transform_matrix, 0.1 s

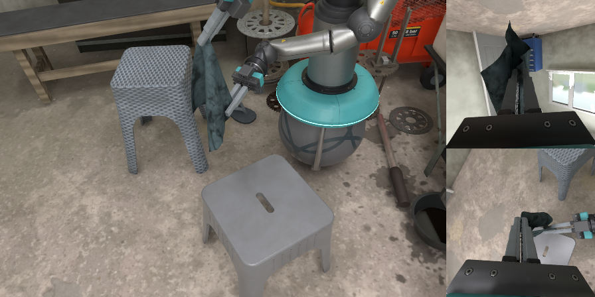R 500 -68 759, 35 -47 -81, -90 7 -43, 2. L 474 -45 545, 96 16 -24, -17 99 -1, 7. Camera 962 473 1158, -45 -51 -73, -69 72 -8
right matrix: -0.263 -0.898 0.354 0.500 -0.882 0.074 -0.466 -0.068 0.392 -0.435 -0.811 0.759; gripper: 0.002
left matrix: -0.232 -0.172 0.957 0.474 -0.050 0.985 0.165 -0.045 -0.971 -0.010 -0.237 0.545; gripper: 0.007

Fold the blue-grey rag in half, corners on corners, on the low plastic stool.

right matrix: -0.264 -0.898 0.353 0.500 -0.881 0.076 -0.466 -0.068 0.392 -0.434 -0.811 0.759; gripper: 0.000
left matrix: -0.235 -0.172 0.957 0.474 -0.050 0.985 0.164 -0.045 -0.971 -0.009 -0.240 0.544; gripper: 0.009
